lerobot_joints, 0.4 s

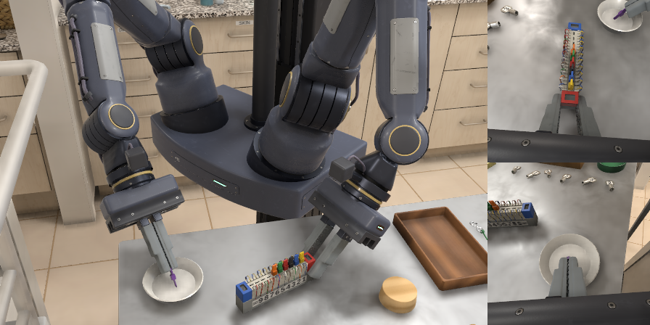R joints -29 56 12 90 29 13 108, 465 239 32, 17 72 -67, 97 -24 0, 1. L joints 38 0 -22 133 60 35 50, 316 390 24, 63 -18 -76, -27 -96 0, 19. Torso joints 454. Camera 784 678 557, -62 -56 -55, -68 74 1
{"right_j1.pos": -29.1, "right_j2.pos": 55.6, "right_j3.pos": 11.6, "right_j4.pos": 89.7, "right_j5.pos": 29.2, "right_j6.pos": 13.2, "right_j7.pos": 108.2, "right_grip.pos": 1, "left_j1.pos": 37.7, "left_j2.pos": 0.1, "left_j3.pos": -22.0, "left_j4.pos": 133.2, "left_j5.pos": 59.9, "left_j6.pos": 35.1, "left_j7.pos": 50.2, "left_grip.pos": 17, "t1.pos": 453.9}

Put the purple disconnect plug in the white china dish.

{"right_j1.pos": -29.3, "right_j2.pos": 55.7, "right_j3.pos": 11.4, "right_j4.pos": 89.5, "right_j5.pos": 29.2, "right_j6.pos": 13.2, "right_j7.pos": 108.3, "right_grip.pos": 23, "left_j1.pos": 37.7, "left_j2.pos": 0.1, "left_j3.pos": -22.0, "left_j4.pos": 133.2, "left_j5.pos": 59.8, "left_j6.pos": 35.1, "left_j7.pos": 50.3, "left_grip.pos": 42, "t1.pos": 453.9}
